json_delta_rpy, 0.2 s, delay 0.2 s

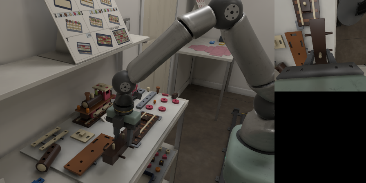R 483 282 99, 0 0 -100, -100 0 0, 39. Base. Camera 166 831 591, 40 -81 -43, -89 -46 4

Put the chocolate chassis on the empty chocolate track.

{"arm": {"position": {"x": 8.2, "y": -46.7, "z": 5.0}, "grip": 0.30}}
